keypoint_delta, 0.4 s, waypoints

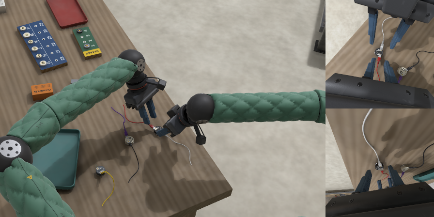R 104 1300 1055, -43 85 31, -59 0 -81, 48. L 51 1292 1089, 33 91 -24, -59 0 -81, 24. Camera 1347, 5 75 66, 100 -7 0

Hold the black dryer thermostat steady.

R495502502 L500504499499501502499501501
